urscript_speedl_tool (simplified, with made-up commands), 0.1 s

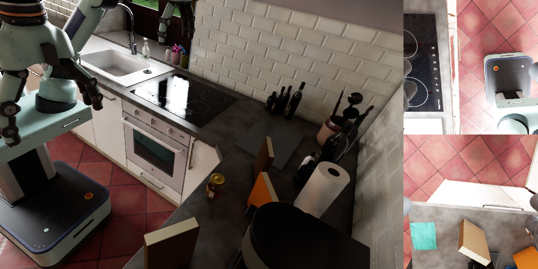R -254 280 380, 0 100 4, 51 -4 86, 143, tips 0 -84 177, 15 82 179, -15 82 179. L -65 221 883, 1 100 -1, -49 -1 -87, 143, tips 0 84 177, 15 -82 178, -15 -82 178. Camera 1508, 9 60 80, 99 -15 0

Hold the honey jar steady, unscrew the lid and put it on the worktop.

right: speedl(in_tool([-0.046, 0.063, 0.098, -0.42, 0.19, 0.48]), a=5)
right: rq_move(43)
right: set_thumb([0.000, 0.026, 0.000])
right: set_index([0.000, -0.034, 0.000])
right: set_middle([0.000, -0.034, 0.000])
left: speedl(in_tool([0.089, 0.028, 0.075, -0.09, 0.21, 0.23]), a=5)
left: rq_move(44)
left: set_thumb([0.000, -0.023, 0.000])
left: set_index([0.000, 0.033, 0.000])
left: set_middle([0.000, 0.033, 0.000])
